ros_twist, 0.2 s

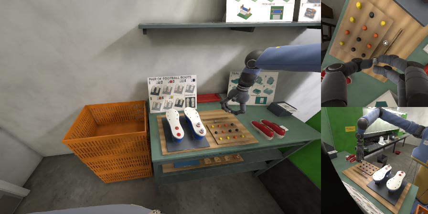R 831 -218 134, 1 0 -100, 53 85 0, 6, tips 0 -17 158, 15 17 160, -15 7 158. Base. Camera 137 25 638, 72 29 -64, 37 -93 -1

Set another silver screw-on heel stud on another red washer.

twist: {linear: {x: -0.159, y: 0.161, z: 0.060}, angular: {x: 0.02, y: 0.01, z: 0.41}}
gripper: {position: 0.000}
thumb: {thumb_x: 0.000, thumb_y: 0.000, thumb_z: 0.000}
index: {index_x: 0.000, index_y: 0.000, index_z: 0.000}
middle: {middle_x: 0.000, middle_y: 0.000, middle_z: 0.000}
cmd_vel: {linear: {x: 0.000, y: 0.000}, angular: {z: 0.00}}
